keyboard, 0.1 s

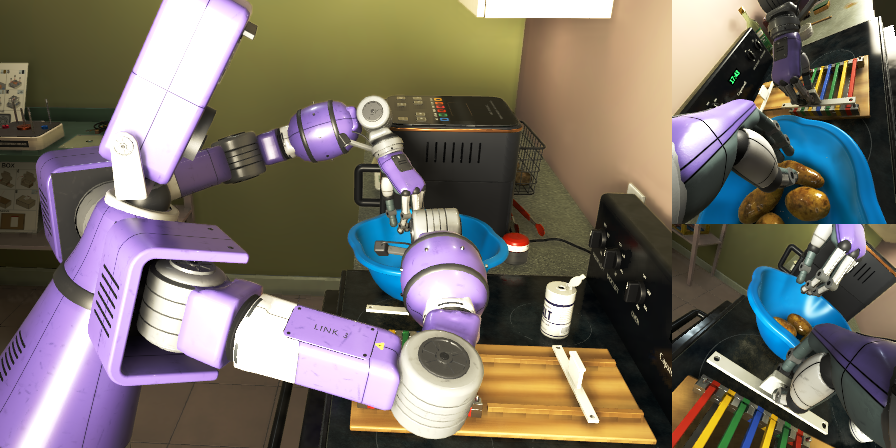R 148 592 980, 1 100 6, 12 -6 99, 1, tips 15 37 124, 23 54 125, 6 54 125, -10 42 56. L 124 522 1156, 0 100 0, -57 0 82, 16, tips 15 -32 125, 23 -63 126, 6 -62 126, -10 -40 66. Base. Camera 693, 0 41 91, 100 0 0

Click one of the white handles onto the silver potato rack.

R> f1 x1
